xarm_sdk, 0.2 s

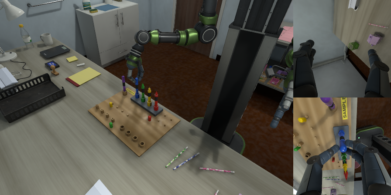R 386 -437 166, -3 5 -100, -99 14 3, 12, tips 0 -15 146, 12 15 147, -12 13 147. L 546 222 406, 86 0 -51, -51 0 -86, 126, tips 0 75 145, 12 -74 147, -12 -74 147. Base. Camera 1047 142 775, -60 -46 -65, -60 80 -1
right.set_servo_cartesian([386.4, -436.8, 165.6, 178.0, 2.5, -98.2])
right.set_gripper_position(81)
right.move_thumb(0.0, -15.3, 145.6)
right.move_index(11.5, 15.1, 146.5)
right.move_middle(-11.5, 12.6, 147.1)
left.set_servo_cartesian([545.7, 222.2, 405.5, -120.8, 0.0, -89.9])
left.set_gripper_position(850)
left.move_thumb(0.0, 75.2, 145.4)
left.move_index(11.5, -74.1, 146.5)
left.move_middle(-11.5, -74.1, 146.5)
base.move(0.0, 0.0, 0.0)

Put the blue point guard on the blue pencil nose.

right.set_servo_cartesian([386.3, -437.4, 181.7, 178.0, 2.5, -98.3])
right.set_gripper_position(168)
right.move_thumb(0.0, -21.4, 145.6)
right.move_index(11.5, 21.1, 146.5)
right.move_middle(-11.5, 20.7, 147.1)
left.set_servo_cartesian([545.5, 222.1, 405.7, -120.8, 0.0, -89.9])
base.move(0.2, 0.0, 0.0)
